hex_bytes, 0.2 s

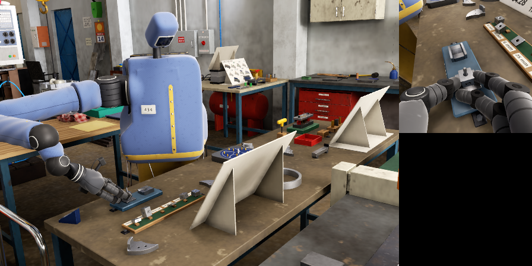R -302 558 1291, 63 63 46, 48 15 -86, 4, tips 0 -19 177, 15 21 180, -15 -6 165. Base. Camera 1460, -1 25 97, 100 4 0

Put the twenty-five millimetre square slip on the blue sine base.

7FE804800800800800EE180077D7FE8008BA82C8007F17FF800800800
